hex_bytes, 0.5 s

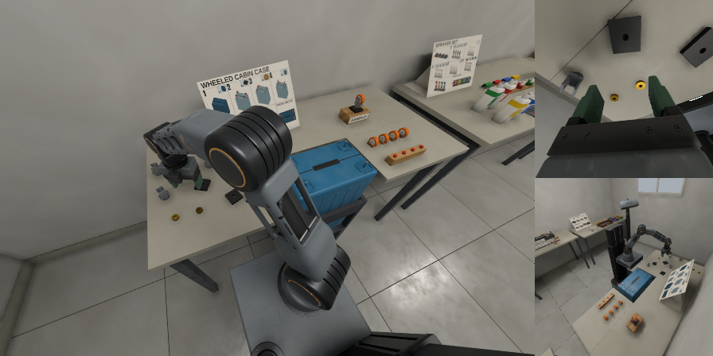R -271 520 387, 0 100 -1, 100 0 -6, 70. Base. Head -22 52. Camera 612, 0 79 62, 100 0 0

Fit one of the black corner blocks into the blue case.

A617CF9D47FB7F78D0416800800800800800
